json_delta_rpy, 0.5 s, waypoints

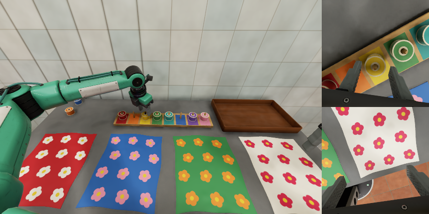R 426 -390 211, 0 0 -100, 0 -100 0, 110. L 635 201 70, 17 -8 -98, -49 -87 -2, 50. Base. Head 11 39. Camera 138 16 522, 76 15 -63, 20 -98 0

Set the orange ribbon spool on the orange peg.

{"right": {"position": {"x": -0.1, "y": -0.2, "z": 0.0}, "rotation": {"roll": 0.0, "pitch": -0.1, "yaw": 0.0}}, "left": {"position": {"x": 0.4, "y": -0.2, "z": 24.7}}, "base": {"forward": 0.0, "left": -0.2, "turn_left": 0.0}}
